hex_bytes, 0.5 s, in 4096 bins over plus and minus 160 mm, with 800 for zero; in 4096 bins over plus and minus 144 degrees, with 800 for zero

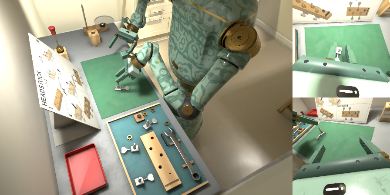R -120 665 840, -48 40 -78, -85 0 53, 110. L -104 659 623, -69 72 -7, -10 0 99, 26. Base. Camera 751, 4 79 61, 100 -5 0

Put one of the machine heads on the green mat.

8008008008008008000007EA80682B85B6F162DC37800800800
